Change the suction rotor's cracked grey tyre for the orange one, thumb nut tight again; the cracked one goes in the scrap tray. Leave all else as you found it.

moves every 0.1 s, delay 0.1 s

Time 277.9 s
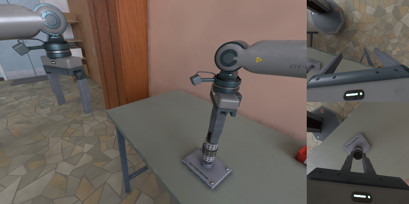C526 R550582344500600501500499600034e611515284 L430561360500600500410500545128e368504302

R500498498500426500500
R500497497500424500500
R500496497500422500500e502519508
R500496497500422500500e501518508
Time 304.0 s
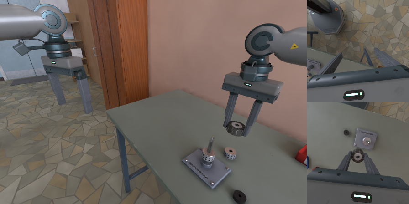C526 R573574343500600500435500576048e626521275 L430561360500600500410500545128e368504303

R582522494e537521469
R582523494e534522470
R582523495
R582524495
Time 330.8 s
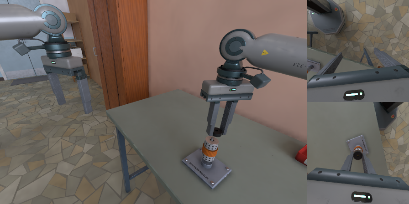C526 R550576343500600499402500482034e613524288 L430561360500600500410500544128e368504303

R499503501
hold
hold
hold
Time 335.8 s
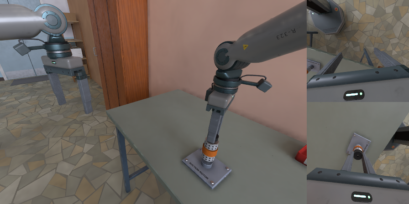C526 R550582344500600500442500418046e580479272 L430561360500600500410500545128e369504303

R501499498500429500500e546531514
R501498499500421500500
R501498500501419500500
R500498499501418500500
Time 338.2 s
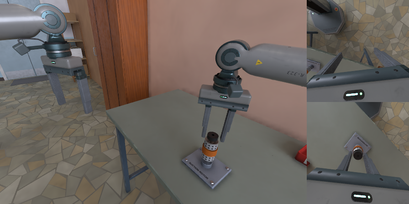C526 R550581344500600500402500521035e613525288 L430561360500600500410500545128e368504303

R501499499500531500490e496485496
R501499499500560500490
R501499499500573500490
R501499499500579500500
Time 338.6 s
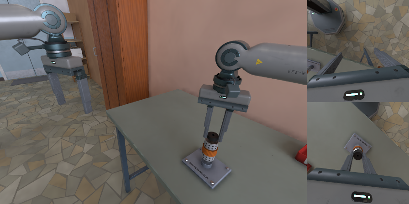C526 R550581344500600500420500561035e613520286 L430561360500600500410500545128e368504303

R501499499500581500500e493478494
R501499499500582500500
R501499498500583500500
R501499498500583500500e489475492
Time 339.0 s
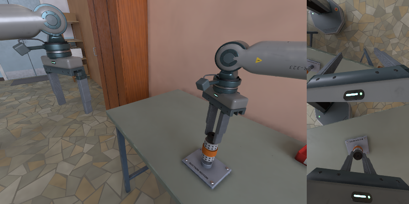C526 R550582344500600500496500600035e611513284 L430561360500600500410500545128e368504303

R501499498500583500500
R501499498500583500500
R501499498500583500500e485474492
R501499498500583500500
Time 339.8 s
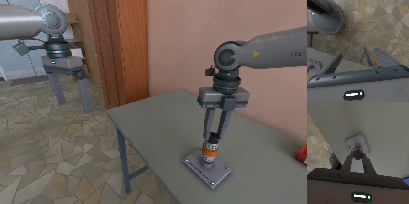C526 R550581344500600500598500481035e601496278 L430561360500600500410500545128e368504303

R501499498500582500500
R501499498500582500500
R501499498500583500500e466473491
R501499498500583500500
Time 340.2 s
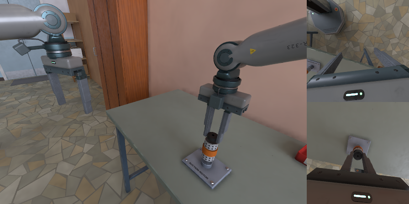C526 R550582344500600500547500412035e592487275 L430561360500600500410500545128e368504303

R501499498500583500500
R501499498500583500500
R501499498500575500500
R501499498500553500500
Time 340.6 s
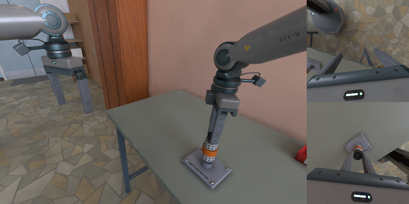C526 R550582344500600500461500408035e581480272 L430561360500600500410500545128e368504303

hold
R501499498500512500500
hold
hold
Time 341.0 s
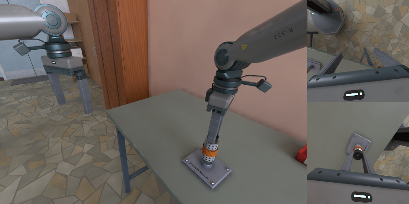C526 R550582344500600500439500421035e577478271 L430561360500600500410500545128e368504303

hold
R500499498500475500512e519511507
R500499498500450500500e545526512
R501499498500430500500
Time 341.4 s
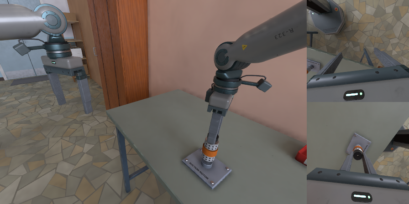C526 R550582344500600500456500410047e582480272 L430561360500600500410500545128e369504303

R502499500500422500500
R502498501501419500500
R500498500501418500500
R500498499501418500500
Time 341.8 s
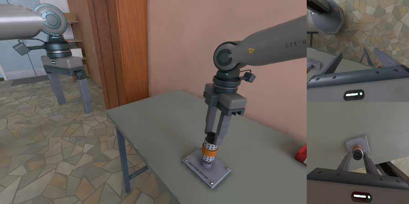C526 R550582344500600500540500408047e596490276 L430561360500600500410500545128e368504303

R500499498500418500500
R501500499500418500500
R501500499500418500500
R501500499500418500500e518530512
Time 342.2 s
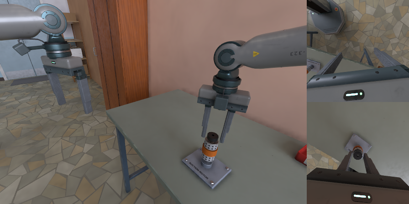C526 R550582344500600500596500474047e604500279 L430561360500600500410500545128e368504303

R501499499500418500500
R501499498500418500500
R500499498500417500500e511527510
R500499498500417500500
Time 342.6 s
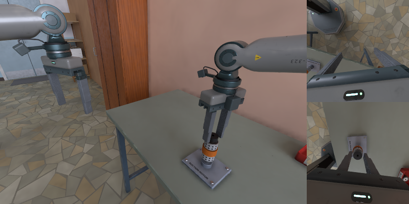C526 R550582344500600500581500559047e609509282 L430561360500600500410500545128e368504303

R500499499500418500500
R501499499500422500500e505519508
R501500499500426500500e504515506
R501499498500426500500
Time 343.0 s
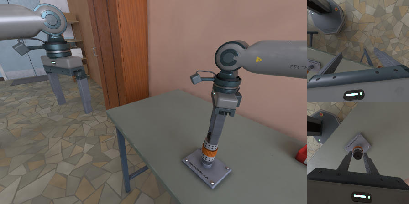C526 R550581344500600500508500600047e611515284 L430561360500600500410500545128e368504303

R500500498500424500500
R500499499500421500500e503520508
R500500499500421500500
R501499499500421500500
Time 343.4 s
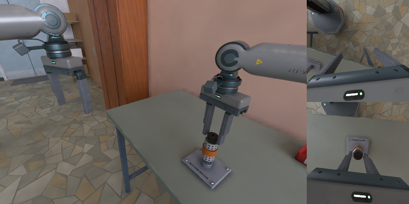C526 R550582344500600500432500573047e613521286 L430561360500600500410500545128e368504303

R500499498500421500500
R501499498500443500460
R501500499500487500460e498502502
R500499499500531500460
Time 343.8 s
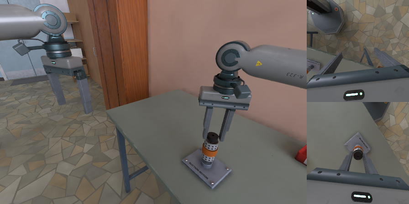C526 R550582344499600500401499517033e614526288 L430561360500600500410500545128e368504303

R501500499500560499490
R501500499500573499490
R501500499500578500490e495481495
R501500499500581500500
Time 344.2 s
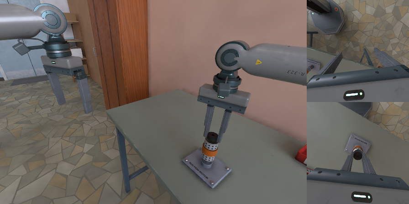C526 R550581344500600500435500576032e613521287 L430561360500600500410500545128e368504303

R501500499500582500500
R501500498500583500500e492477493
R501500498500583500500
R501500498500583500500
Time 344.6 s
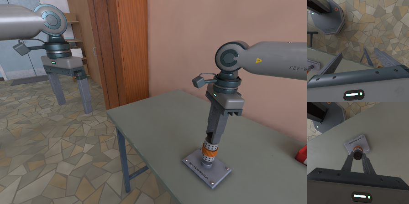C526 R550582344500600500519500598032e611513284 L430561360500600500410500545128e368504303

R501500498499583500500e488475493
R501500498499583500500
R501500498500583500500
R501500498500583500500e483474492
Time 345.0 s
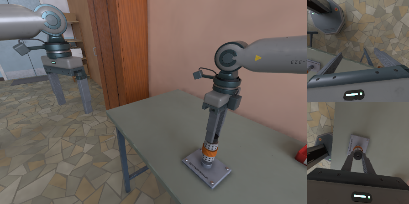C526 R550582344500600500589500546032e607506281 L430561360500600500410500545128e368504303

R501500498499582500500
R501500498499582500500
R501500498500583500500e477473491
R501500498500583500500
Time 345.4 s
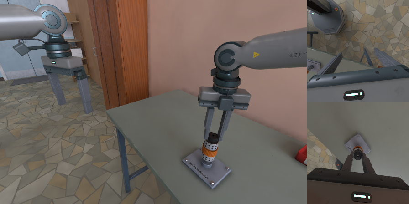C526 R550582344500600500592500460032e602497278 L430561360500600500410500545128e368504303

R501500498500583500500
R501500498500583500500e469472491
R501500498500583500500
R500500498500583500500
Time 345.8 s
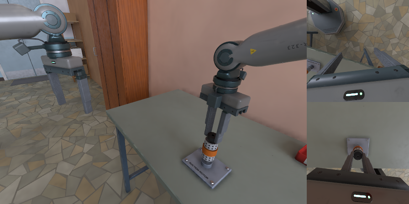C526 R550582344500600500526500403032e593488275 L430561360500600500410500545128e368504303

R500500498500582500500
R500500498500575500500
R501499498500553500500
hold
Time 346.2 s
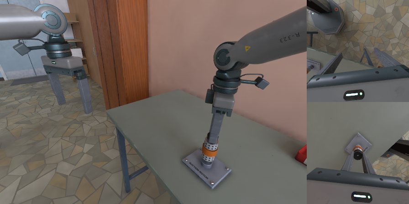C526 R550582344500600500448500415032e582481272 L430561360500600500410500545128e368504303

hold
hold
hold
hold
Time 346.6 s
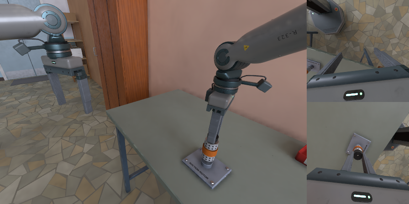C526 R550582344500600500439500420032e581480272 L430561360500600500410500545128e368504303

R501499498500475500515
R500499498500450500500
R500499499500430500500
R501499499501422500500
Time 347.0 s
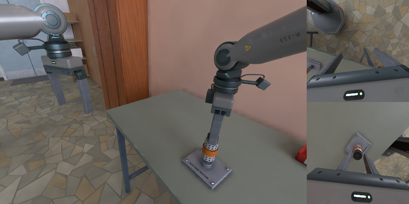C526 R550582344500600499475499403047e587483273 L430561360500600500410500545128e368504303

R501500500501420500500e532527512
R501499499501419500500
R500499499500418500500
R500499499500417500500
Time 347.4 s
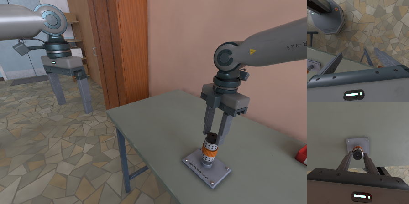C526 R550582344500600500559500419047e597492276 L430561360500600500410500545128e368504303

R501499499500417500500e524530512
R501499499500418501500
R501499499500418501500
R500499499500418501500e517529511
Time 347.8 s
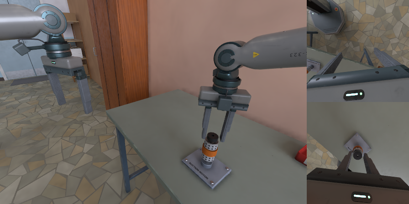C526 R550582344500600500600500496047e605501280 L430561360500600500410500545128e368504303

R500500499501418500500
R501499499501418500500
R501500498500417500500
R501499498500417500500e509526510
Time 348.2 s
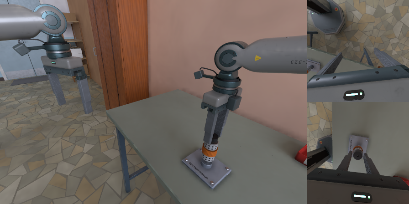C526 R550582344500600500566500575047e609510283 L430561360500600500410500545128e368504303

R501500499500417500500
R500499499500418500500
R500499499500418500500e505523509
R500499498500418500500
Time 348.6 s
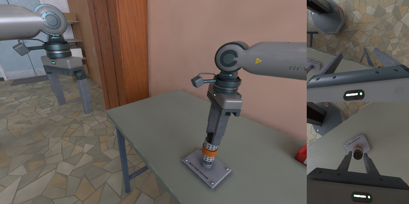C526 R550582344500600500483500598047e612517285 L430561360500600500410500545128e368504303

R501499498500418500500
R501500498500419500500e503521507
R501500499500421500500
R500499499500424500460e500516506
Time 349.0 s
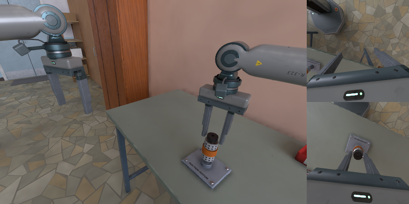C526 R550582344500600500413500549047e613523287 L430561360500600500410500545128e368504303

R500499499500460500460e498502502
R501499498500506500490
R501499498500545500490
R501499498500566500490e495481495
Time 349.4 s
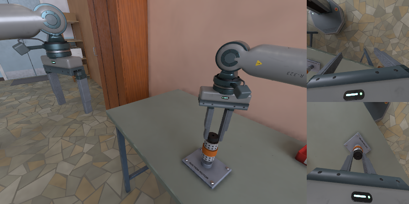C526 R550582344499600500406500533034e613523287 L430561360500600500410500545128e368504303

R501499498500576500500
R501499498500580500500
R501499498500582500500e492478494
R501499498500583500500
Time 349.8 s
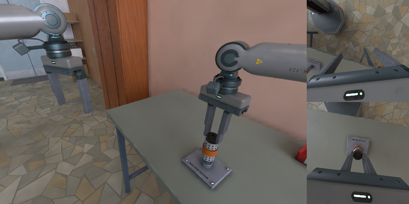C526 R550582344500600500462500592034e612516285 L430561360500600500410500545128e368504303

R501499498500583500500
R501499498499583500500e488476494
R501499498499582500500
R501499498499583500500
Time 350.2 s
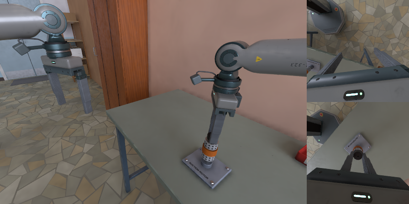C526 R550582344500600500548500588034e609509282 L430561360500600500410500545128e368504303

R501499498499583500500e484474493
R501499498499583500500
R501499498500583500500
R501499498500583500500e477473492
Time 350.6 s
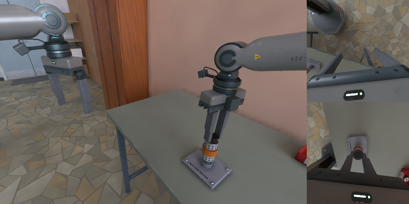C526 R550582344500600500599500517034e605500279 L430561360500600500410500545128e368504303

R501499498500583500500
R501499498499583500500
R501499498499582500500e470472492
R501499498500582500500
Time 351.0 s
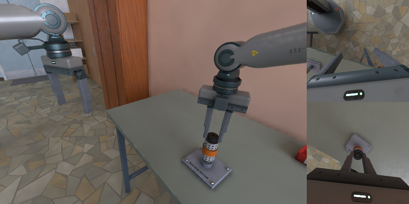C526 R550582344500600500575500434034e597491276 L430561360500600500410500545128e368504303

R501499498500583500500
R501499498500583500500
R501499498500583500500
R501499498499582499500
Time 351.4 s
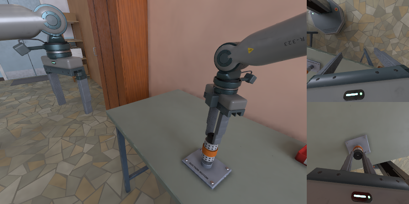C526 R550582344499600500506500400034e589485274 L430561360500600500410500545128e368504303

R501499498499567499500
R501499498500543499500
hold
hold
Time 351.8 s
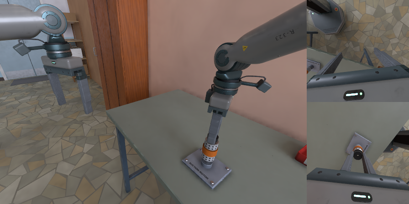C526 R550582344500600500442500418034e579479271 L430562360500600500410500545128e368504303

hold
R501499498500501500500
R501499498500500500513
R501499498500485500500
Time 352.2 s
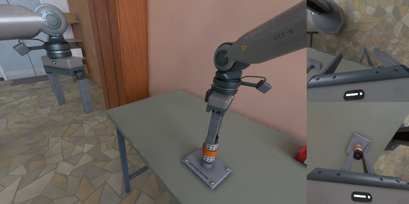C526 R550582344500600500439500421040e578478271 L430561360500600500410500545128e368504303

R501499498500462500500e527517509
R500499499500441500500
R501500500500429500500
R501499500500424500500
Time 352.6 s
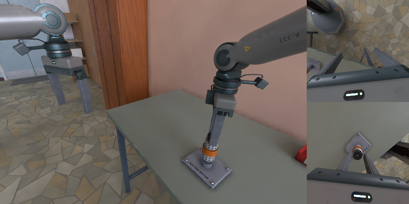C526 R550582344500600500486500401047e587483273 L430561360500600500410500545128e368504303

R501499499501423500500
R500498499501422500500
R501499499501422500500
R501499499500422500500
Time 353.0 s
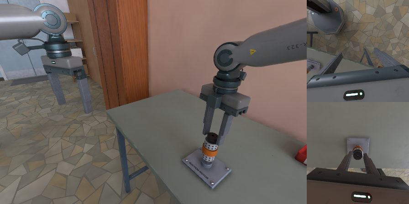C526 R550582344500600500565500424047e597492277 L430561360500600500410500545128e368504303

R501499499500422500500
R500499499500421500500e520529512
R501499499500421500500
R500499498500421500500
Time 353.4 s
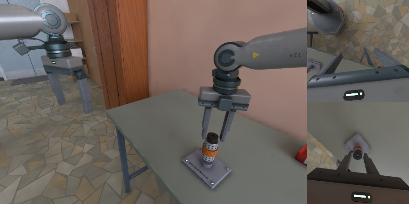C526 R550582344500600500599500488047e603499279 L430561360500600500410500545128e368504303

R501500498500422500500e514527510
R501500499500422501500
R501500499500421501500
R500499499500421500500e509525509
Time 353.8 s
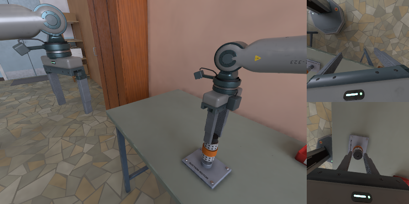C526 R550582344500600500567500574047e609509283 L430561360500600500410500545128e368504303

R500499499500421500500
R500499498500423500500
R501499498500426500500e504516506
R501499498500428500500
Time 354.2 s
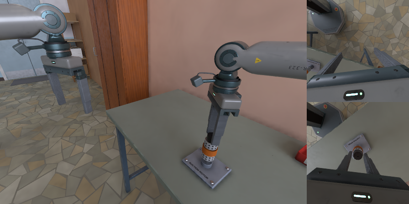C526 R550582344500600500489500599047e612516285 L430561360500600500410500545128e368504303

R501499499500427500500e502512505
R500499498500425500500
R500500499500423500500
R500500499500422500500
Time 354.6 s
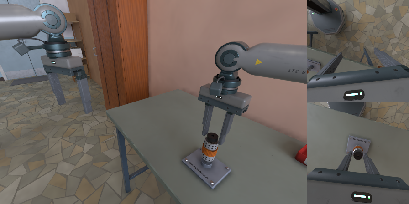C526 R550582344500600500421500561047e613521287 L430561360500600500410500545128e368504303

R501500499500421500500e502519507
R501499499500430500500
R501499498500452500500
R500499498500474500500
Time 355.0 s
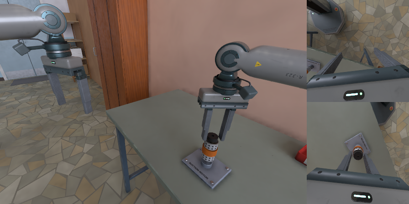C526 R550582344500600500401500490047e613526288 L430561360500600500410500545128e368504303

hold
hold
hold
hold
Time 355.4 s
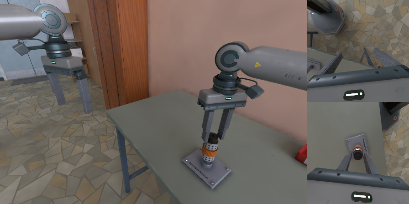C526 R550582344500600500402500481047e613526288 L430561360500600500410500545128e368504303

R501499499501524500460
R501499499500548500460
R501499499500567500460e497484495
R501499499500575500490
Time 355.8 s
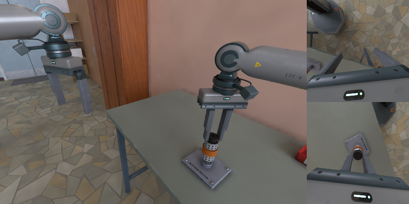C526 R550582344500600500402500518034e613524288 L430561360500600500410500545128e368504303

R501499499500578500490
R501499499500579500490
R501499499500579500500e494479494
R501499499500579500500
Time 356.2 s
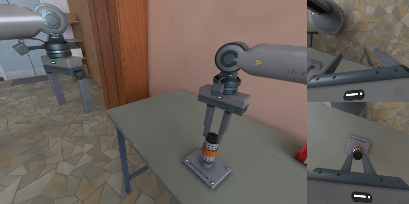C526 R550582344500600500449500586034e612518286 L430561360500600500410500545128e368504303

R501499499500579500500
R501499498500579500500
R501499498500579500500e489476493
R501499498500579500500
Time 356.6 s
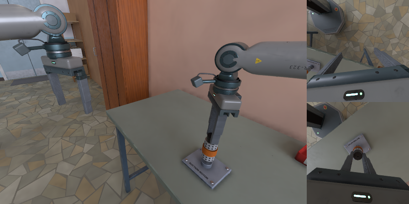C526 R550582344499600500531500595034e610511283 L430561360500600500410500545128e368504303

R501499498500579500500
R501499498499579500500
R501499498499579500500e482474493
R501499498499580500500
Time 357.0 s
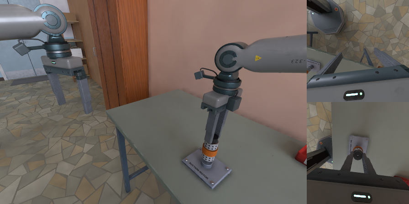C526 R550582344500600500592500539034e606503280 L430561360500600500410500545128e368504303

R501499498499580500500
R501499498499578500500
R501499498500571500500
R501499498500562500500e479479494
